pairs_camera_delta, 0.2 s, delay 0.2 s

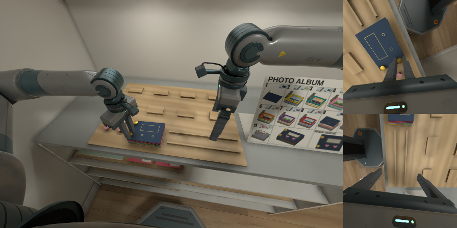R 159 28 461, 0 68 74, 28 -71 65, 128. L -182 87 556, 0 68 73, -45 66 -61, 20. Base. Head 9 47. Camera 524, 0 -68 -73

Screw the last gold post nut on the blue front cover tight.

R: position x=+0 y=+0 z=+0 | L: position x=+0 y=+1 z=+1 rotation rx=+0.0 ry=+41.2 rz=+44.3 grip=-8 | base forward=+0 left=+0 turn_left=+0.0
